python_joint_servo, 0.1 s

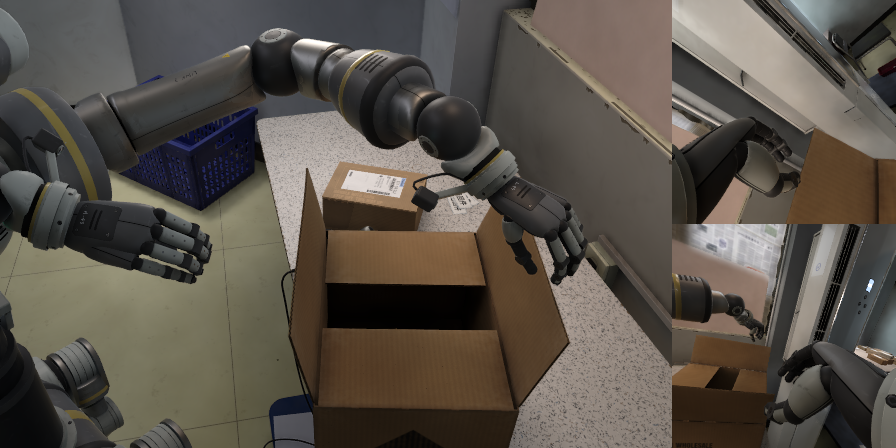R joints 109 10 -65 129 -135 87 -78, 449 173 450, 13 60 -79, 90 27 35, 36, tips 13 15 105, 18 63 106, 3 63 105, -10 64 102, -23 67 93. L joints -37 111 58 83 81 -40 15, 722 474 375, 31 14 -94, -95 6 -30, 21, tips 13 -23 104, 18 -56 105, 3 -57 105, -10 -57 102, -23 -59 92. Torso joints 200. Camera 899 -93 878, -52 58 -62, 75 66 -1
right.servo_j([1.906, 0.175, -1.135, 2.258, -2.359, 1.523, -1.368])
right.gripper.move(0.036)
right.move_thumb(0.013, 0.015, 0.105)
right.move_index(0.018, 0.063, 0.106)
right.move_middle(0.003, 0.063, 0.105)
right.move_ring(-0.010, 0.064, 0.102)
right.move_little(-0.023, 0.067, 0.093)
left.servo_j([-0.640, 1.940, 1.007, 1.448, 1.411, -0.698, 0.260])
left.gripper.move(0.021)
left.move_thumb(0.013, -0.023, 0.104)
left.move_index(0.018, -0.056, 0.105)
left.move_middle(0.003, -0.057, 0.105)
left.move_ring(-0.010, -0.057, 0.102)
left.move_little(-0.023, -0.059, 0.092)
torso.move(0.200)

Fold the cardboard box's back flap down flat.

right.servo_j([1.908, 0.093, -1.277, 2.188, -2.427, 1.548, -1.387])
right.gripper.move(0.025)
right.move_thumb(0.013, 0.021, 0.105)
right.move_index(0.018, 0.058, 0.106)
right.move_middle(0.003, 0.058, 0.105)
right.move_ring(-0.010, 0.060, 0.102)
right.move_little(-0.023, 0.062, 0.092)
left.servo_j([-0.705, 2.028, 1.018, 1.244, 1.547, -0.654, 0.119])
left.gripper.move(0.022)
left.move_thumb(0.013, -0.022, 0.104)
